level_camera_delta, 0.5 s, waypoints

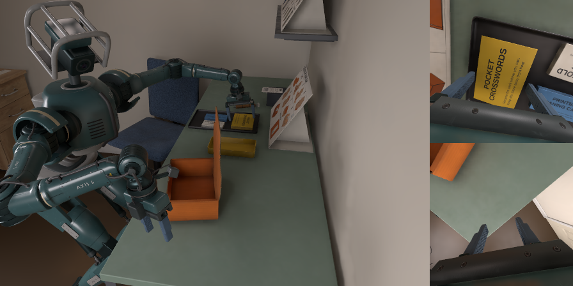R -142 593 592, 18 98 -2, 79 -16 -59, 60. L 135 691 1471, 19 98 -4, -97 19 17, 110. Base. Camera 1506, 0 50 87, 100 0 0

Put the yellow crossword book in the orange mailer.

R500500500500501500500 L512510497503501518500 B500500500
